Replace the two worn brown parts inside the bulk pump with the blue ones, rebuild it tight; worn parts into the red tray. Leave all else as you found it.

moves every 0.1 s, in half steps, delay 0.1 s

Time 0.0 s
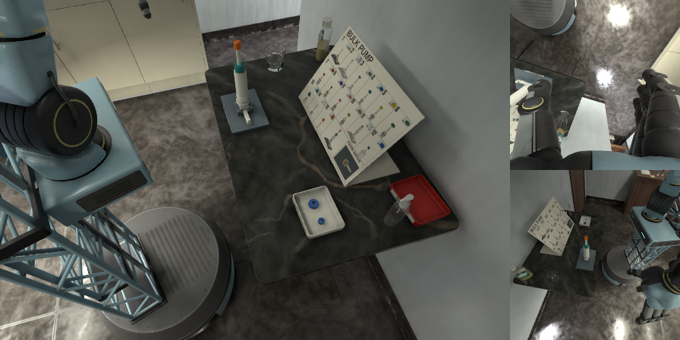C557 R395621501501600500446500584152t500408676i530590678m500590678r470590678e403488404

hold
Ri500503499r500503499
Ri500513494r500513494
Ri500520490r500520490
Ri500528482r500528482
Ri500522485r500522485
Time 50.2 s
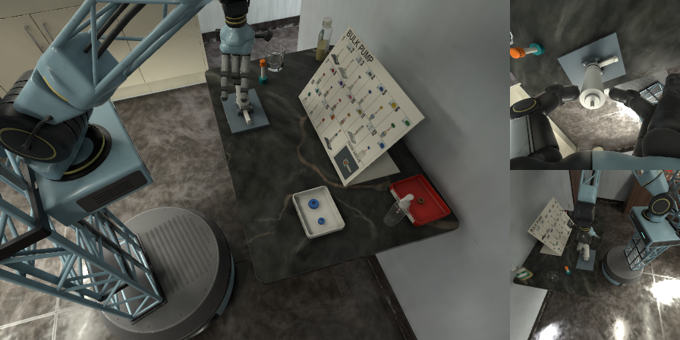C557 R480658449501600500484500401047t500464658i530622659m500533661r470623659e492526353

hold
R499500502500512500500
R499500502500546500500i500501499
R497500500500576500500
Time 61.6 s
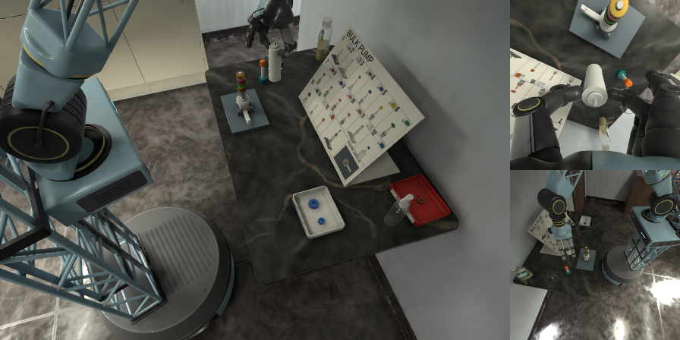C557 R509652465499600500451500587036t500469658i530595676m500528660r470603674e476513382

R538562520500590497500
R534558519500586497500
R530554518501574498500
R519552511501548498500
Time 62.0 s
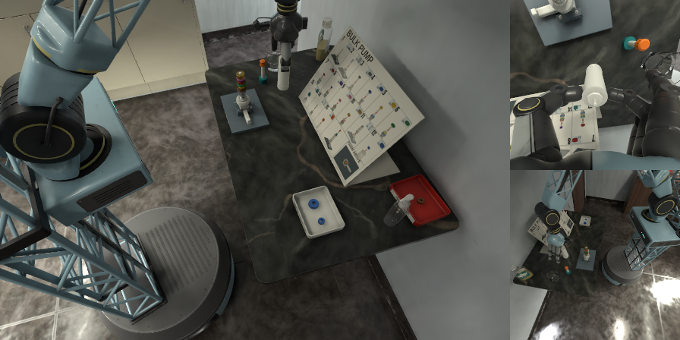C557 R518665469499600500516501599036t500469658i530595676m500528660r470603674e477520394

R510552504501524498500
R503540503501508498500
R500524500t500503499m500493497r500504498
R498510499t500501500m500497499r500501499
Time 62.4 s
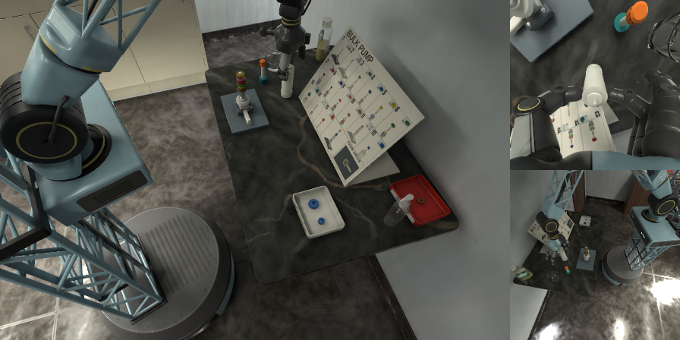C557 R520675470499600500533500595036t500469658i530595676m500528660r470603674e479525399

R498502499500500500500t500499500m500501500r500499500
Rr500499501
Rt500499500m500501500
Rt500499500m500501500
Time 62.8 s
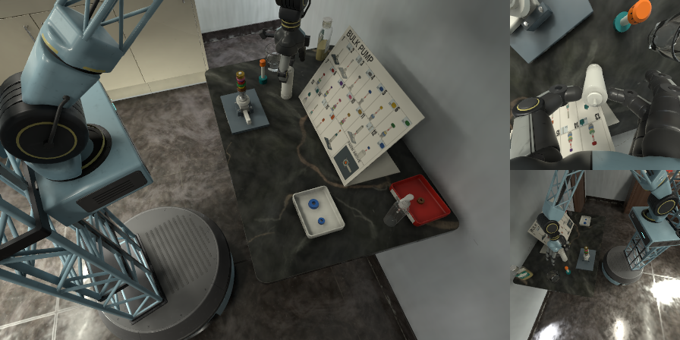C557 R520676470500600500533500595039t500468658i530595676m500530661r470604673e479525399

Rt500497500i500504498m500503500r500502499
Rt500494501i500512494m500506500r500508494
Ri500517491m500505499r500514490
Rt500497501i500516490m500502500r500510492
Rt500500499i500515490r500509493
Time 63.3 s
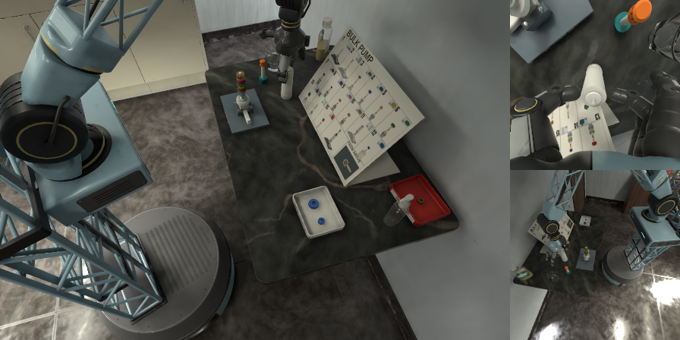C557 R520676470500600500533500595049t500463659i530608670m500535660r470610669e479525399

Ri500513491r500512490
Rr500513490
Ri500506495
hold
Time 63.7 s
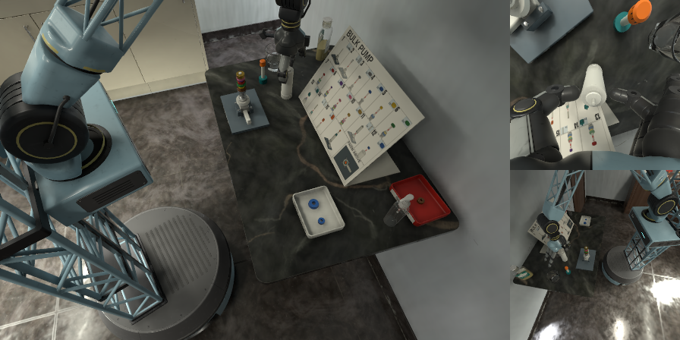C557 R520676470500600500533500595048t500464658i530622659m500534661r470620661e479525399

R500498500m500500499r500503497
R500488500
R500472500
R500448500e489474480
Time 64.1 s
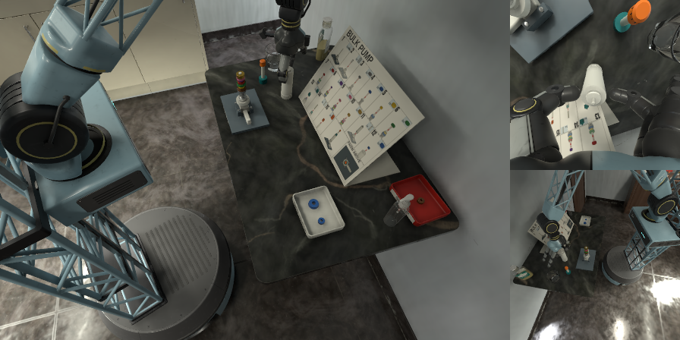C557 R520674470500600500533500595048t500464657i530624657m500534660r470624657e478523398

R498428499500504500500t500501500m500499500e480462474
R490412494500526500500t500504500m500495500e462448477
R479406490500550500500
R472414486500570500500m500495500
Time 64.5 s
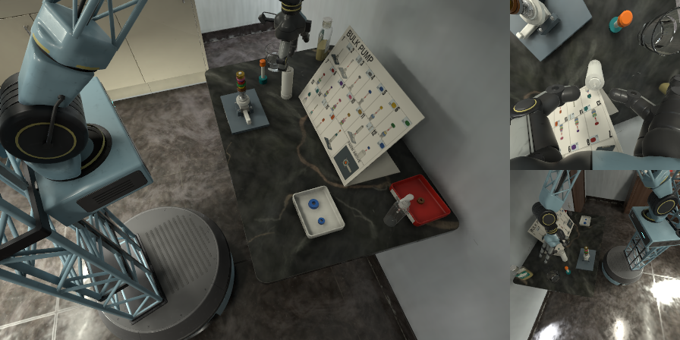C557 R518658469500600500545500589044t500465657i530624657m500532660r470624657e470512393

R469430484499580502500t500505500m500496500
R471454485499574502500t500502500i500499501m500498500r500499501
R476474487499562502500t500504499i500495504m500496498r500495505
R482488490499548502500t500502500i500500499m500499500r500501500
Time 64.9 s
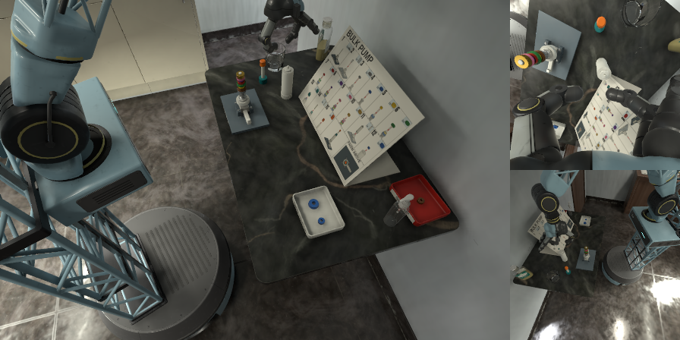C557 R512644466501600500586499551035t500469657i530624657m500528660r470624657e457503393

R484496491499540502500t500501500i500501499m500498500r500501500
R481502491500548500500t500502500i500498501m500496500r500499501
R478504489500560500500t500500501i500502499m500500501r500501499
R471504485500574500500m500502501
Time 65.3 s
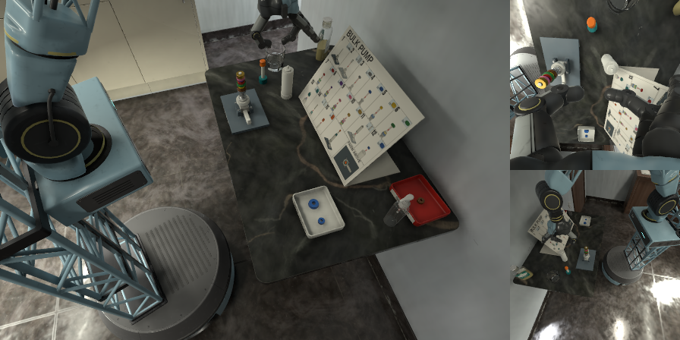C557 R508644464500600500599500516030t500471657i530622659m500524659r470623658e451500395

R468506482500586500500
R465506483500590500500e461486511
R466506481499590502500r500502498
R466506481499590502500
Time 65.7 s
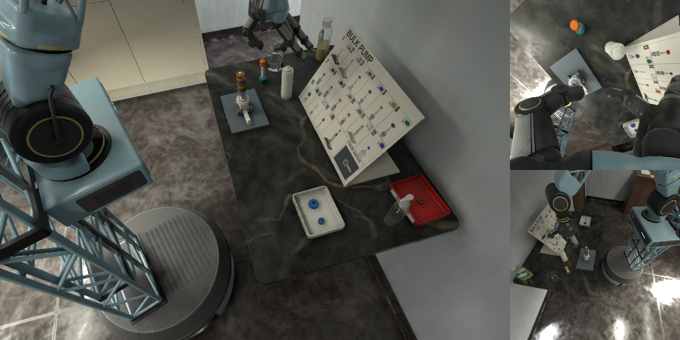C557 R501645460500600500588500452033t500471658i530625657m500527660r470623659e442496398

R465506483500590500500
R465504483500590500500
R466506481500590500500
R466506481499588502500
